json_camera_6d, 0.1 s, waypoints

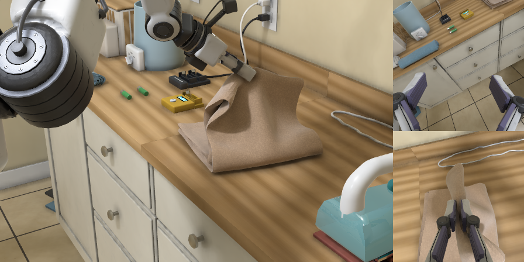R 103 -124 1245, 76 42 50, 32 43 -84, 8. L -611 -196 1403, 86 28 42, 12 70 -70, 96. Camera 1428, -2 -91 -42
{"right": {"position": [0.103, -0.124, 1.245], "rotation": [0.567, -0.800, -0.197, 0.318, 0.433, -0.843], "gripper": 0.008}, "left": {"position": [-0.611, -0.196, 1.403], "rotation": [0.491, -0.654, -0.575, 0.115, 0.703, -0.702], "gripper": 0.096}}

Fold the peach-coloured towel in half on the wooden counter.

{"right": {"position": [0.084, -0.121, 1.312], "rotation": [0.534, -0.841, -0.081, 0.365, 0.316, -0.875], "gripper": 0.005}, "left": {"position": [-0.612, -0.196, 1.403], "rotation": [0.492, -0.653, -0.576, 0.115, 0.704, -0.701], "gripper": 0.096}}
